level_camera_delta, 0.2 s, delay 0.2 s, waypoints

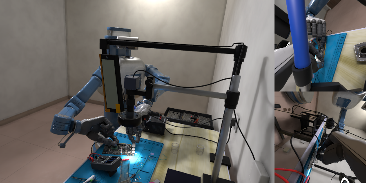R -84 508 825, 88 41 -24, 27 -3 96, 0, tips 22 58 176, 23 83 178, 9 63 92, -14 60 82, -31 58 74. L 29 511 863, 16 91 -39, 79 12 61, 0, tips 22 -60 175, 30 -79 179, 8 -57 91, -14 -53 84, -30 -53 77. Camera 539, 2 27 96, 100 -7 0

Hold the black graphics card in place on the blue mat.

R500505499t501504498i500495499m500500500r500500500l501500500 L500500499t501497499i500502499m500500500r500500500l501500500
